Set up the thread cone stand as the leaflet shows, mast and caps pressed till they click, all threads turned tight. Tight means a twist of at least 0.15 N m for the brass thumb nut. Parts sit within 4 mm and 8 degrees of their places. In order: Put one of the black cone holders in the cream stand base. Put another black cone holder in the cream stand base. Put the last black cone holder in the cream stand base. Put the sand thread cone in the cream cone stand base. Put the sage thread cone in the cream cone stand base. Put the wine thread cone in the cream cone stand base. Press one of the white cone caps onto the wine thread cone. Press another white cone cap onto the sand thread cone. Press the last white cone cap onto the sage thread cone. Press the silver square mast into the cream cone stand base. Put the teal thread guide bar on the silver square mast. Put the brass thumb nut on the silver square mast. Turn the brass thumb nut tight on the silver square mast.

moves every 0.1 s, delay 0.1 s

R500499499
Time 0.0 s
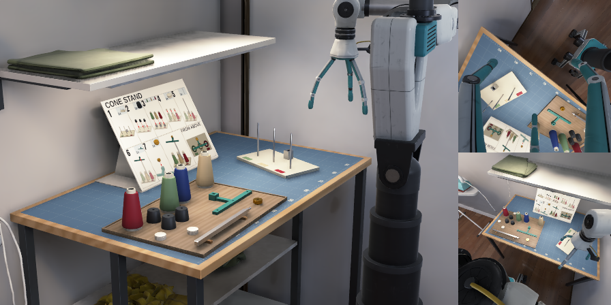C517 R587625791500600500460500408175t500404700i583548700m417548700e675552781

R500498498
Re501504499
Re502507498
Re503514498
R500498499e502517498
Re500521499
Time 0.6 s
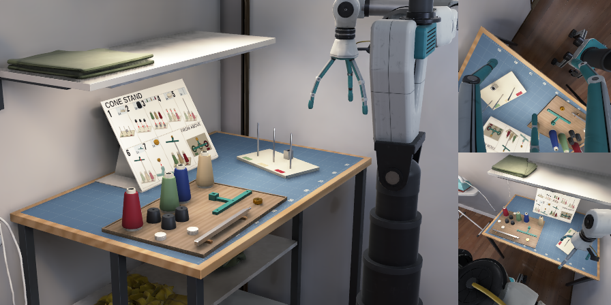C517 R587625790500600500460500408175t500404700i583548700m417548700e675555780

Re500523499
Re500526499
Re499527499
Re498528500
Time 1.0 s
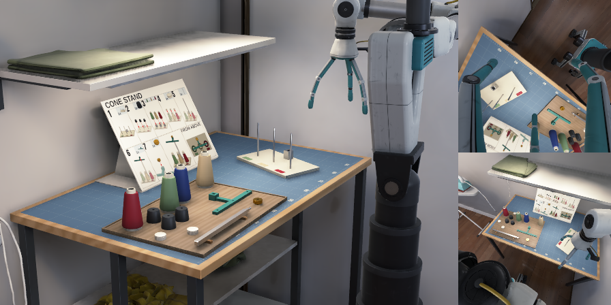C517 R587625791500600500460500408175t500404700i583548700m417548700e675563781

Re498528500
Re497527501
Re497525501
Re497522501
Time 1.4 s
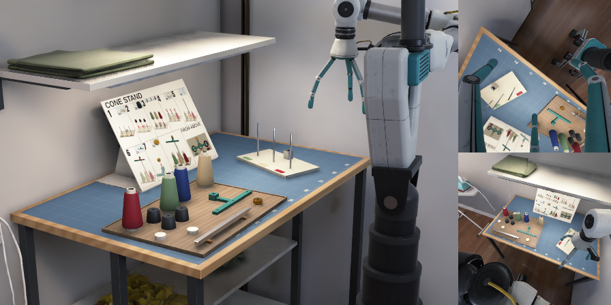C517 R587625791500600500460500408175t500404700i583548700m417548700e674569781

R500500498e498518500
Re498513500
hold
R501499499
